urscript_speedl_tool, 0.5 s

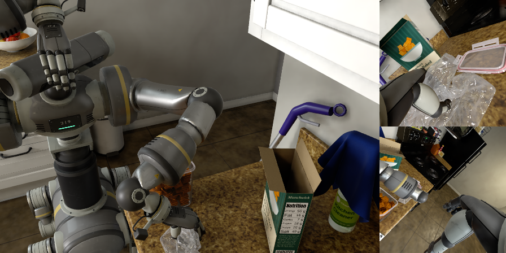R -270 314 684, 0 100 0, 39 0 -92, 81, tips 13 -10 103, 18 89 104, 3 90 105, -11 90 102, -24 88 86. L 6 682 524, 19 98 -5, -98 18 -12, 6, tips 14 -29 102, 17 -45 104, 3 -49 104, -11 -48 102, -23 -51 92. Camera 1637, 0 55 84, 100 0 0

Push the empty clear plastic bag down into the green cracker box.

speedl(in_tool([0.000, 0.000, 0.000, 0.00, 0.00, 0.00]), a=5) # right
rq_move(0) # right
set_thumb([0.000, 0.000, 0.000]) # right
set_index([0.000, 0.000, 0.000]) # right
set_middle([0.000, 0.000, 0.000]) # right
set_ring([0.000, 0.000, 0.000]) # right
set_little([0.000, 0.000, 0.000]) # right
speedl(in_tool([0.011, -0.031, -0.139, 0.03, 0.02, 0.10]), a=5) # left
rq_move(255) # left
set_thumb([0.000, -0.003, 0.002]) # left
set_index([-0.001, 0.006, 0.000]) # left
set_middle([0.001, 0.009, -0.001]) # left
set_ring([0.000, 0.011, 0.001]) # left
set_little([-0.001, 0.010, 0.001]) # left
